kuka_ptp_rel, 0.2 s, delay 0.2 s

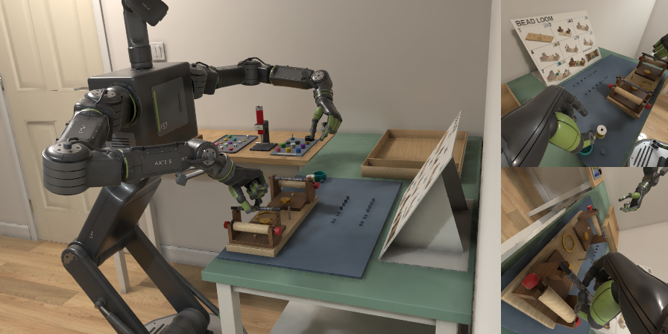R joints 71 66 -86 125 74 -37 -40, 425 -153 104, 50 2 -87, -2 100 1, 2, tips 18 32 107, 19 55 109, 7 44 65, -10 42 58, -22 41 52. L joints 68 80 -75 91 133 -61 -21, 431 330 161, -29 -51 -81, -87 49 -1, 16, tips 15 -25 124, 15 -69 126, 6 -44 74, -10 -40 66, -22 -39 59. Torso joints 406. Base. Camera 927 -1214 608, -41 85 -31, 91 41 -9

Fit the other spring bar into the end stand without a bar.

R: PTP_REL {A1 -0.30, A2 -0.14, A3 -0.26, A4 -0.14, A5 -0.63, A6 0.21, A7 0.57}
R: GRIP(0.0)
L: PTP_REL {A1 0.02, A2 0.12, A3 0.02, A4 0.16, A5 0.00, A6 0.03, A7 0.04}
L: GRIP(16.1)
